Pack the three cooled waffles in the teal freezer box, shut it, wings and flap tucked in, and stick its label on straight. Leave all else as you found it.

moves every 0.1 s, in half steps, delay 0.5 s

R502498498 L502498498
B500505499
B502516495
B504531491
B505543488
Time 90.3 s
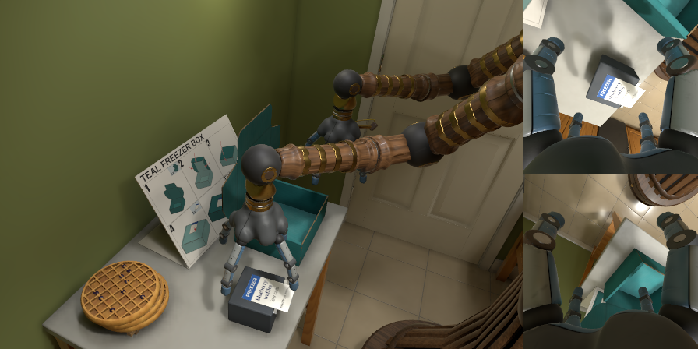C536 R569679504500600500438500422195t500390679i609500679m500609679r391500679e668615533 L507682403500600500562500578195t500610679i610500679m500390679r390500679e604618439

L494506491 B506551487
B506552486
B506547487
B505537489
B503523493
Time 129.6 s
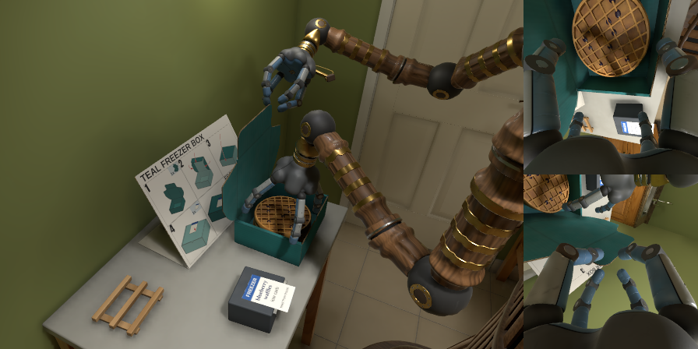C536 R517621498454549426434425492043t500469679i532500679m500531679r468500679e645608515 L524678446475596511594521525195t500609679i608500679m500392679r392500680e593645354

L498494465504504513500
R502500499
R502500499 L499500498
hold
Rt500503500i497500500m500497500r503500500 Lt500498500i498500500m500503500r502500500
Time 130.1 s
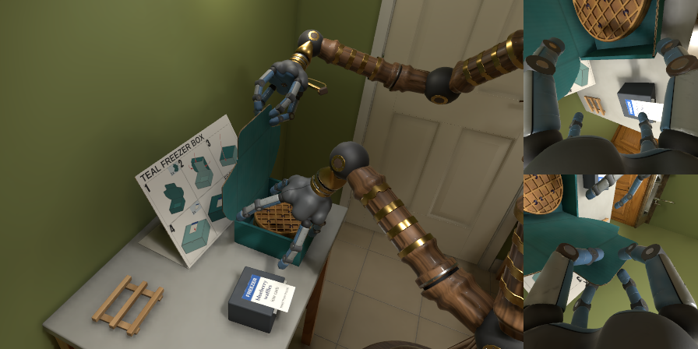C536 R511627490453549426434426493043t500469679i532500679m500531679r468500679e643610512 L520673424453585523588544520195t500609679i609500679m500392679r392500679e610641325

Rt500505500i495500500m500495500r505500500 L496496495497510505500t500492500i492500500m500508500r508500500
Ri495500500r505500500 L489494493495524510500t500489500i489500500m500511500r511500500
Rt500505500i495500500m500495500r505500500 L484492490493530512500t500490499i490500499m500511499r510500499
Rt500505500i495500500m500495500r505500500 L483492491493532512500t500493499i490500499m500511499r510500499
Rt500505500i495500500m500495500r505500500 L481492491492534515500t500495500i490500500m500511500r511500500
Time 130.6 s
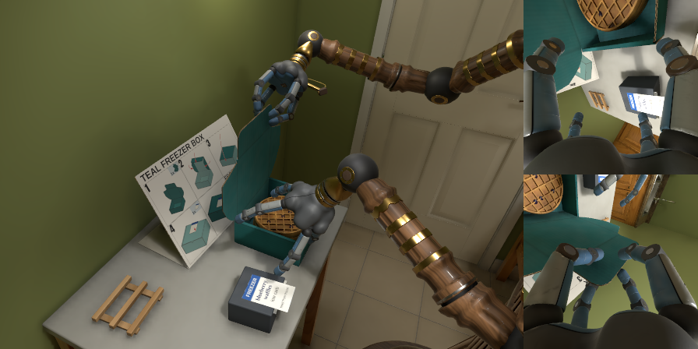C536 R511627490453549427434425493043t500469679i532500679m500531679r468500679e643610512 L520672420448582525586548519195t500609679i609500679m500392679r391500679e613639319

Rt500505500i494500500m500494500r506500500 L481490491492534515500t500494500i488500500m500513500r512500500
Rt500505500i494500500m500494500r506500500 L481490491494534514500t500493500i488500500m500513500r512500500
R503498497501500502500t500505500i494500500m500494500r506500500 L483490491494534514500t500492500i489500500m500512500r512500500
R516500491505500511500t500505500i494500499m500494499r506500499 L483492491492534515500t500492500i488500500m500512500r512500500
R529502485511498522500t500505500i494500499m500496499r506500499 L481490491492534515500t500492500i488500500m500512500r512500500
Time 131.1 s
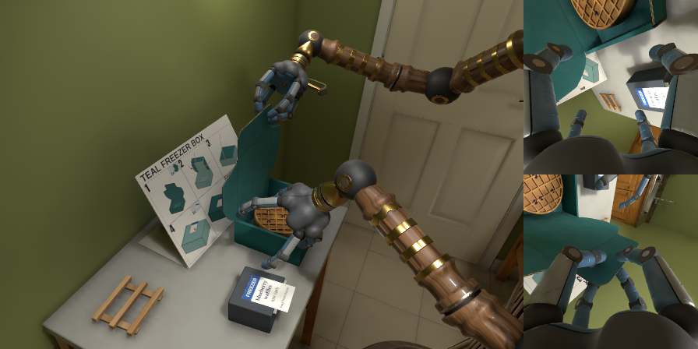C536 R511627490453549427434425493030t500476679i525500679m500525679r475500679e643610512 L516671419448579532583556499169t500595679i595500679m500407679r406500679e613637314

R535502483513498530500t500499500i494500500m500499499r506500500 L483490491491534513500t500491500i488500500m500512500r512500500
R535502483514500531500i495500500m501499499r505500500 L483490491493534512500t500491500i488500500m500512500r512500500e470492476
R533506484514500531500i495500500r501500500 L481492491494534514500t500490500i488500500m500512500r512500500e467492472
R529508485516500533500i494500499 L481492491492534515500t500490500i488500500m500512500r512500500e468492476
R528510488516500533500t500503498i496500497m502494497r506500497 L481492493492532515500t500488500i488500500m500512500r512500500e466492479
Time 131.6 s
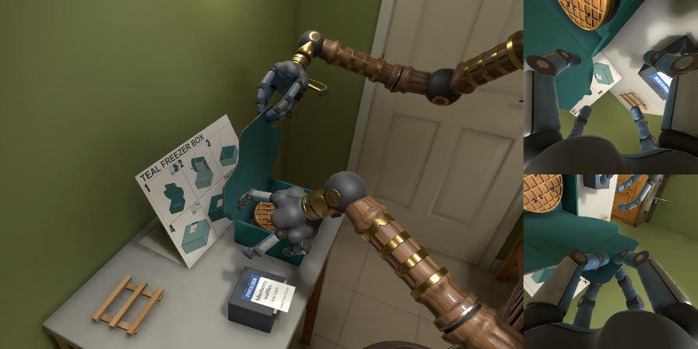C536 R512627489451549427436423491016t500483679i517500679m500518680r483500679e645612511 L511668418449575543569565469139t500584679i578500679m500425679r424500679e611635307

R528514488514498533500t500509495i489500492m503485492r515500492 L481490493494532514500t500488500i488500500m500505500r511500500
R528518488514498533500t500514493i482500487m503478487r522499487 L481490491494534514500t500488500i495500500m500505500r505500500
R528522488515500531500t500514492i480500487m503476486r523499485 L481490491491534513500t500488500i495500500r504500500
R524524491515500531500 L481492493491534513500t500499500r503500500
R519528492516498533500 L481492493492534515500t500495498i488500497m500511497r511500497
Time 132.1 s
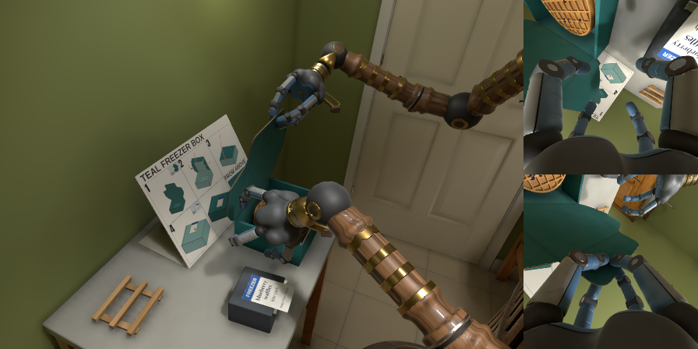C536 R520628485438542434461410480017t500483679i510500679m497519680r487500680e659625499 L505666416455572553546569444107t500570679i560500679m500443679r442500679e603633300

R515534493516498533500i482498488 L479490494492534515500t500496500i499500500m500501500r501500500
R513536494515500531500 L479490494492534515500t500495499i495500499m500504499r504500499
R510538497515500531500 L479492494494534514500t500491498i490500497m500510497r510500497
R506538498515500531500 L481490493493532512500t500499501i504500501m500497501r496500501e439470470
R502538499514500531500m502479487 L481490493491532513500m500494502
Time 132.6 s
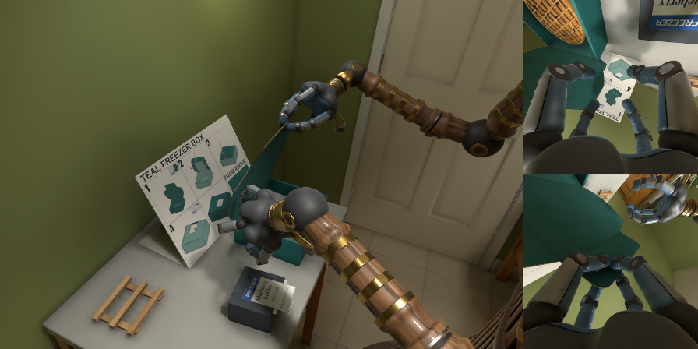C536 R527632482427531439489407466010t500487677i507502677m495517679r489503678e668637479 L500664414465571560516568429081t500553679i549500679m500451679r452500679e592630293

R502538499514500531500i481500487r522495486 L481490493492534515500i509500502
R501538502515500531500i481500487r522496486 L481490493492534515500
R497536503515500531500 L482488495494534514500
R493536504515498531500i480500487 L482490495494534514500
R489536505513498530500 L482490495492532515500
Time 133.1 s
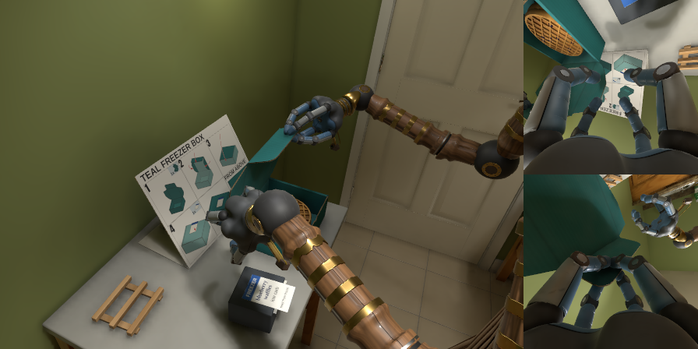C536 R529638481420517442515413453007t500489676i508501677m498516678r489504678e670642462 L495662413474572565486563424065t500545677i539500677m500461676r461500676e577624286

R489532505512500526500t500510494 L484490494493528512500
R491526505510500520500e494492535 L489492497495524510500
R495516504505500511500 L495494497497514505500
Rt500508495i483501489m499484490r519493488
Rt500502499i492502496m500493496r510493495
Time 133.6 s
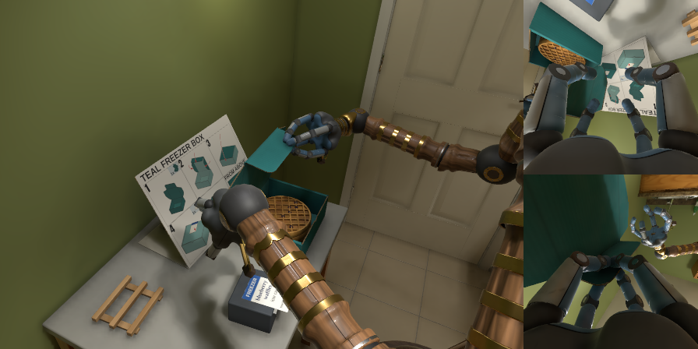C536 R528647482418498443543432440007t500488676i509500677m500515678r489506678e669642459 L489660411487574566451552431076t500548679i548500679m500453679r453500679e559613281

Rt500498501i498502499m500499499r504492498
hold
Ri498503498
L504500501
Rt500501499
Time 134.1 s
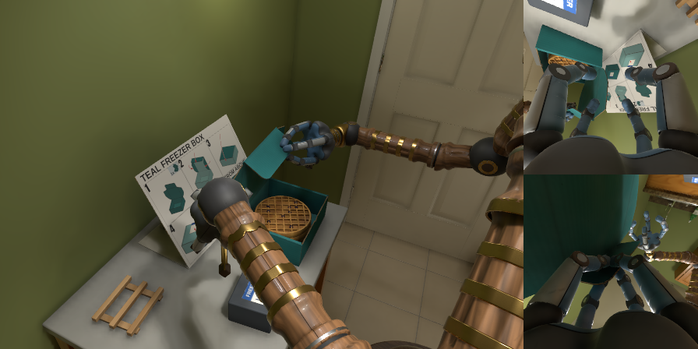C536 R526651483419489443553445436007t500488677i509499678m501514678r489507678e668641465 L486658410493576564436546439076t500548679i548500679m500453679r452500679e550607279

L504498501
hold
hold
Ri497503499
hold
hold
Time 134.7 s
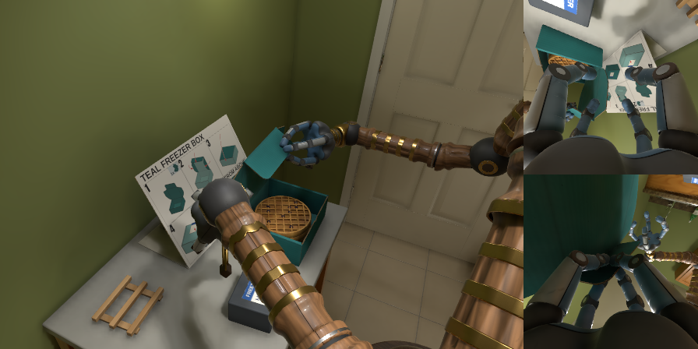C536 R526651483419489443553444436012t500484678i510498678m501516678r487507679e668641465 L486658410493576564436546439076t500548679i548500679m500453679r452500679e550607279

hold
Rt500502499i497502498
hold
hold
hold
hold
hold
hold
Rr506493497
Ri496502498
Rm499497498
hold
Rm499497499r506494498
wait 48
R504502499i497502498r506496497
Rt500492501i508502500m499507500r495496499
R506502500t500479502i521502502m499522501r474496502
R507502502t500476501i533502502m499528501r469496502 L502498501501502502500
R518498511499500496500t500477500i528501500m499526501r476496499 L502498501500510506500
R531496520498500494500i521501499r479495496 L504498499502520512500
R537496526498500494500t500493500m500507500r485494496 L504498499505528515500
R538496528501498496500r489494497 L502498499505530517500
R531498535511492495500 L504500505505530517500
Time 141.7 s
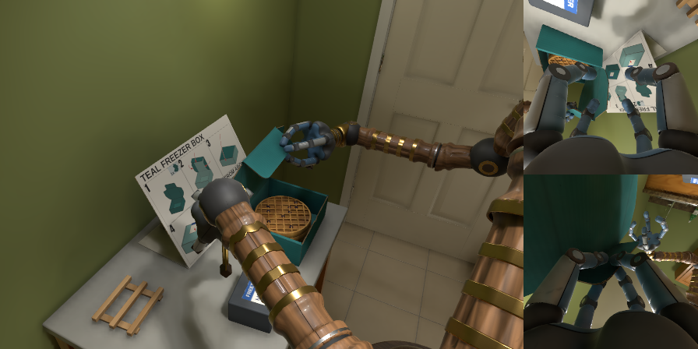C536 R526652483419489443552444436027t500476679i516499678m501522678r479506680e668641464 L486658410493576564436546439076t500548679i548500679m500453679r452500679e550607279

R521500542521488494500r500497500 L505500509505526517500e497508511
R512504547529486491500r503499501 L505500511505522515500e512528519
R509504543531484493500r507502502 L508498512504520513500e509522516
R506504542534484494500r507503502 L510498512503520511500
R506502542534486494500r506503501e496464583 L509498510505518511500
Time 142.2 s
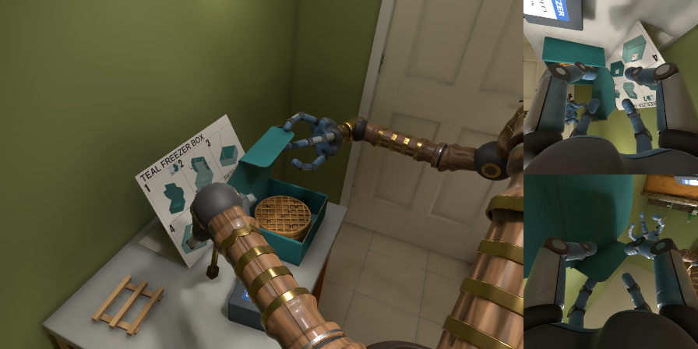C536 R533651488418493443550442436075t500453679i547500678m500547679r445499677e670642462 L486658410497574567420539454076t500548679i548500679m500453679r452500679e547604277

R506504540533486492500 L507498508506518513500
R506504542533486492500 L507498510506518513500
R506504542534484494500r501500500 L507498510504520513500
R506502542536484494500 L508498512504520513500
R506502540536486494500 L508500512506518513500
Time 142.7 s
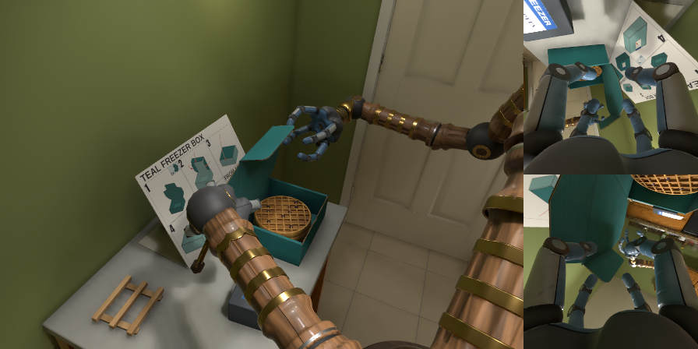C536 R536653499426514434555456429075t500453679i548500678m500547679r449499678e670636481 L488658413503571570408529474076t500548679i548500679m500453679r452500679e548606280

R506504540534486494500 L508500512505518511500
R508504539534486494500 L507498510503518511500
R502504535531486493500 L507496515504520513500
R484502515527482494500 L505498536505522511500
R466500491522480496500e455458538 L505498559504522507500
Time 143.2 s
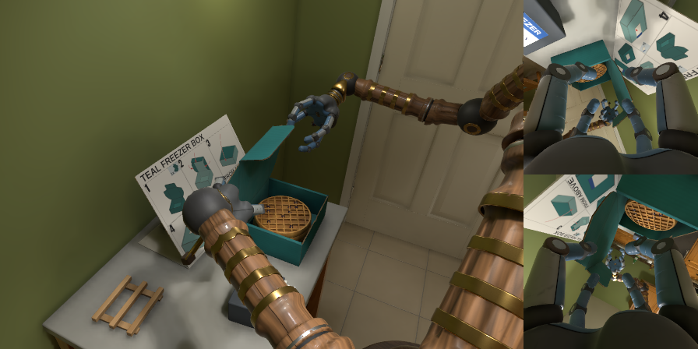C536 R538656511438540433563475427075t500453679i548500678m500547679r452500679e668626499 L489658416507568573402518493076t500548679i548500679m500453679r452500679e545606281

R460500464512490498500e465480515 L512500569
R466502448504504499500 L522500566501496502500
R486500452501518502500 L530498543501480502500
R503496468501530504500 L529496519501470502500
R512496478499536504500 L523494506503464503500
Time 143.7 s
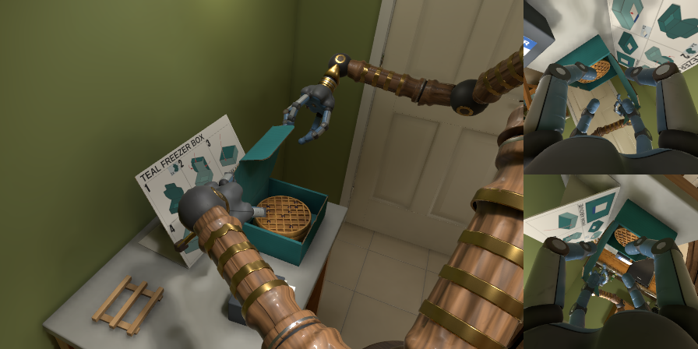C536 R537658520450562439573492432075t500453679i548500678m500547679r452500679e663617511 L491658422514566574401507512076t500548679i548500679m500453679r452500679e541606284

R511498482499538504500 L523498506503462503500
R515504481499538504500 L524502503503462503500
R518506476499536504500 L530504503503462503500
R522506475499534504500e530552397 L534504502503466503500t500499499
R522506475499532504500 L534504502503468503500
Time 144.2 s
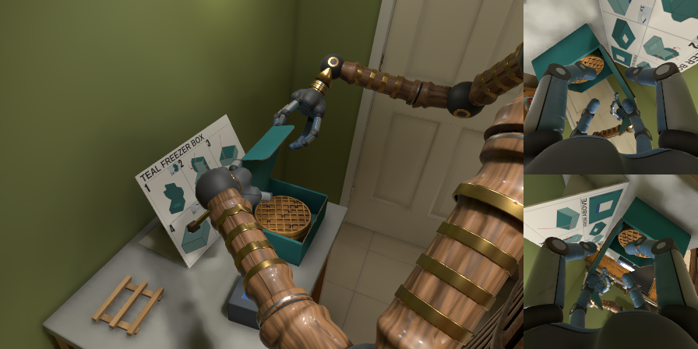C536 R530659510447566447568495427075t500453679i548500678m500547679r452500679e664620507 L495659436508566575400505506076t500548679i548500679m500453679r452500679e540610291

R518504476499528504500t500501499 L530504502504472501500t500497499
R513504480499524502500t500502499r499498500 L524504503504476501500r499502500
R511508482499520502500r498498501 L520504504502478501500t500496499
R509506483499518502500t500504499 L520504504502480499500t500495499
R508504485496518501500r498497501 L518504505502482499500r498503500
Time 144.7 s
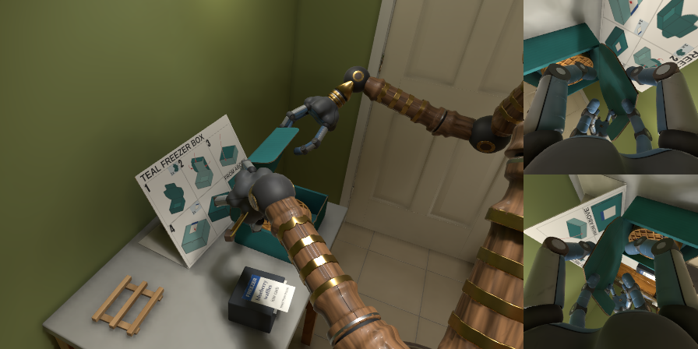C536 R533659505429563468539497408077t500451679i548500678m500547679r453501679e675636482 L501659436480563575404503472078t500550679i548500679m500452679r453499679e564624292

R506504486496516501500t500504499 L516504506502484499500t500495499
R508504485498516501500t500505499 L516504506504484499500t500495499
R510504484498516501500 L518504505504484499500
R509506481496520501500t500505499e480488420 L519504507504480499500r499503500
R507508475493526504500e493484412 L524506510506472498500
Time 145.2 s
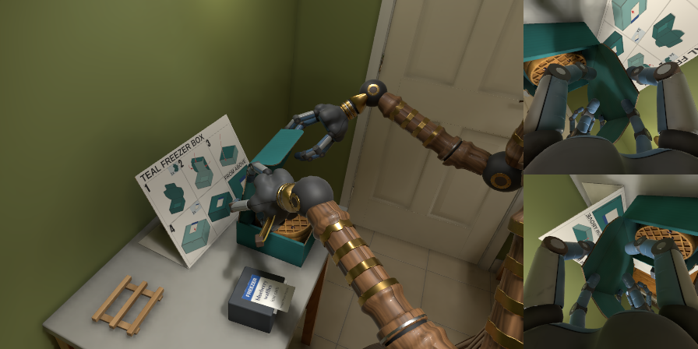C536 R536660501421559484518498402078t500450679i548500678m500547679r453501679e670644448 L506660437462559571413503451078t500550679i548500679m500452679r453499679e583631296

R508508472493530504500r499497500e489476401 L527506513508468498500t500496499
R509508474492530502500 L524504512508472498500r500503501
R504506480494522502500t500504499 L516504510507480496500
L508502506503490497500
Lr500503500
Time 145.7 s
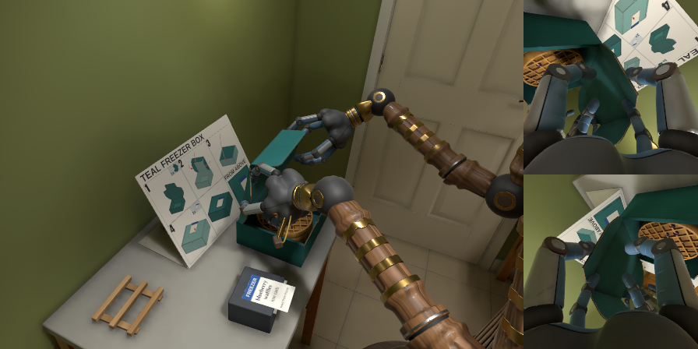C536 R537660498418557496501496400076t500452679i548500678m500547679r452500679e659642421 L509661438451557566422504438076t500548679i548500679m500452679r452499679e593634301

Rt500503499r500499499
R504502499
R504502499r501499499
R506500505499496498500t500496499i505500500m500506500r495499500 L500500494499506498500t500503499i505500500m500495500r494503500
R509496516501484496500t500488499i511500500m500511500r487499500 L494498487495516497500t500510499i511500500m500489500r487503500
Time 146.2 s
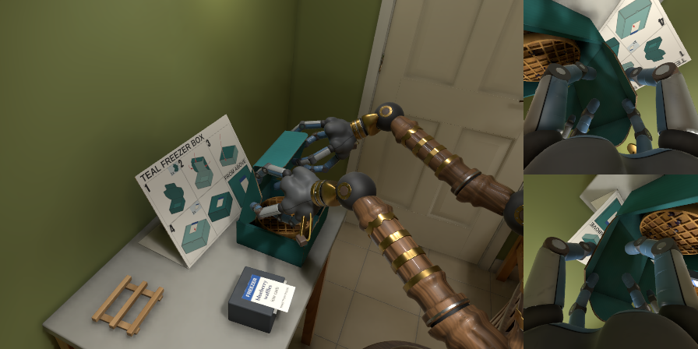C536 R538662493417554511481491402075t500453679i548500678m500547679r451499679e657636401 L513662440439554558436509423075t500548679i548500679m500452679r452499679e602636307

R510494526502474493500t500486499i511500500m500511500r484499500e517530597 L485494479493526496500t500513499i511500500m500489500r484503499
R514492531502468491500t500489500r486499500 L484490475493532496500t500510499m500492500r486503499
R513490530502468491500t500494500 L486488475493534496500t500506499r490502499
R514490525502472493500t500498501r501501501e534518628 L487490479493530496500t500502500r499499500
R513492523502472493500t500502501r504501501e538508626 L487492479493528498500t500498501r504498501
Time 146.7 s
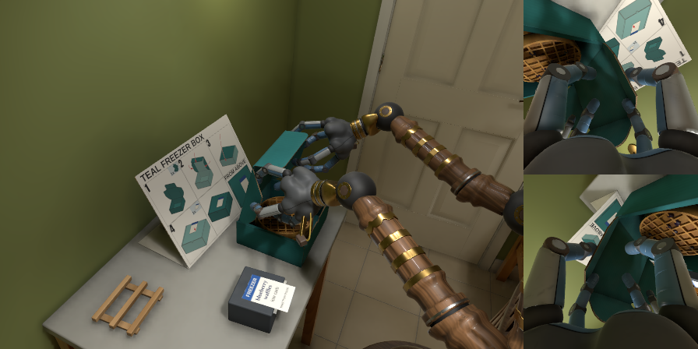C536 R538662493417555510482491402077t500452678i549500678m500549679r451500678e657637402 L513662440440554558435509424077t500548679i548500679m500452679r452500679e602636306

R522496531500472494500t500503501r505501500 L488494466495528497500r506497501
R535500542501472496500t500503500 L488494452496528499500
R535496548503472497500 L484496446494526502500
R525494555507474496500 L472494450492524502500
R515494562509476495500 L461494453489522505500
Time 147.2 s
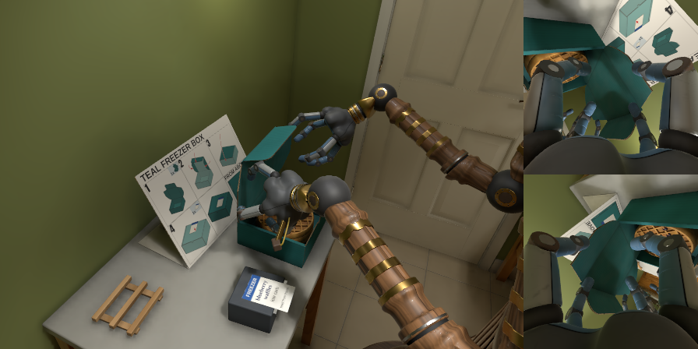C536 R541660500421561491507494400103t500437678i560500679m500559679r435499679e664644432 L509661434459561568417506444103t500563678i559500679m500440679r434503678e589631297

R497494568515480493500 L445494462486520508500
R471490571522486491500 L425492481479516513500
R446486572528490489500 L410488498473510514500
R429486569529494491500 L403486512475506514500
R420484555522498496500 L410486527481500512500
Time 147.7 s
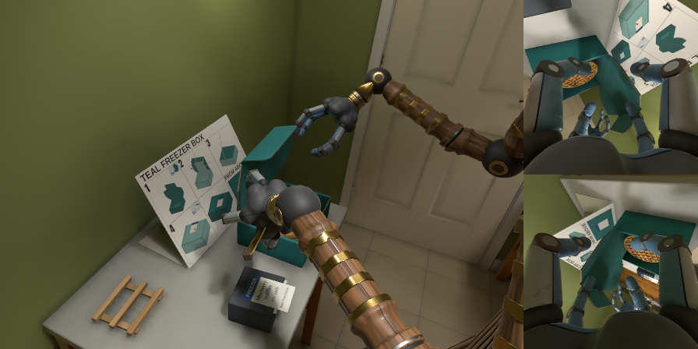C536 R547660511429566475531497405100t500440679i560500679m500559679r440500679e678641468 L505660423477566572406503466100t500560679i559500679m500440679r440500679e572619282

R422486525512504498500 L432488543490494507500
R441488497506508500500 L466492548497492503500
R481494472 L509496531
R517500457e515520479 L544500514
R529504450501500502500 L557502510501500504500
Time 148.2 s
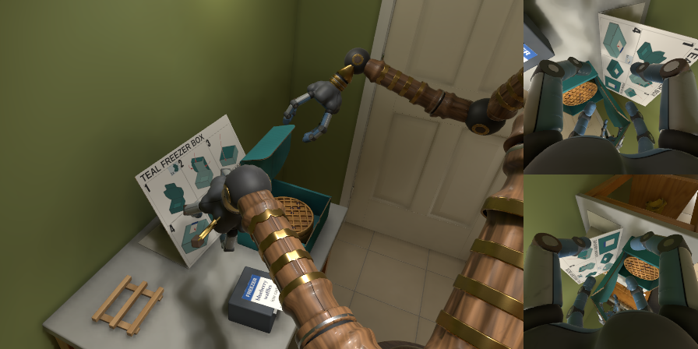C536 R538658530439577480544512411100t500440679i560500679m500559679r440500679e673626501 L483658419479577560403488481100t500560679i559500679m500440679r440500679e546609284

R524506449499496502500 L556506514501502502500
R514510448498490501500m498502500 L551510524500508500500m498498500
R500510450500486500500m498503500 L544510535500514500500
R485510448500480500500m497504500 L535510546500520500500m497497500e474500526
R476508447500474500500 L526508553500526500500m497497500e462494532
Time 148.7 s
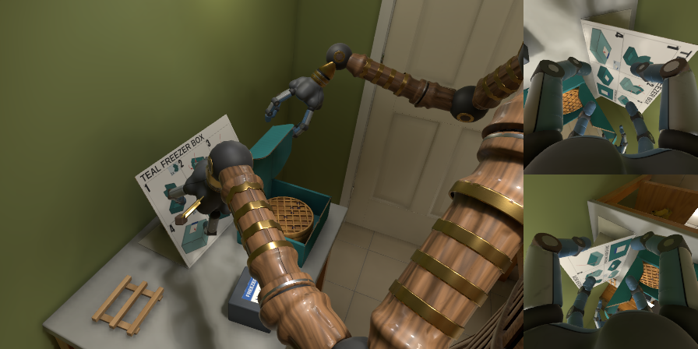C536 R525657531441579486542516411099t500440679i560500679m501559679r440500679e666622505 L475657428475579556403485479099t500560679i559500679m501441679r440500679e538611293

R472506450500470500500 L523506556500528500500m497497500
R476510455500470500500 L521510548500530500500
R492522459500470500500 L528522531502530499500e469488522
R509532466498474501500m498501501 L533532513502526499500m497498501e505514517
R525538472499482502500 L537538499502518501500m497498501e528528510
